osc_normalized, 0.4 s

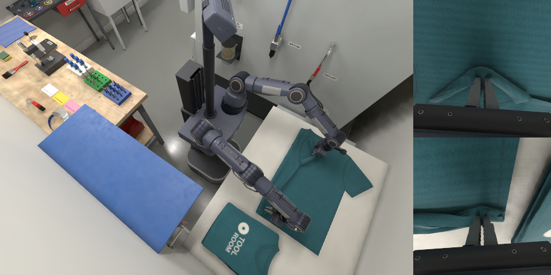R 575 -314 896, -51 1 -86, -1 -100 0, 5. L 669 151 906, -2 0 -100, -1 -100 0, 5. Base. Camera 364 -553 2055, -26 33 -91, 83 56 -3

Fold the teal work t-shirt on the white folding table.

[0.008, 0.000, -0.021, 0.001, -0.019, 0.000, 0.88, 0.028, -0.001, -0.053, 0.000, -0.024, 0.000, 0.87, 0.000, 0.000, 0.000]
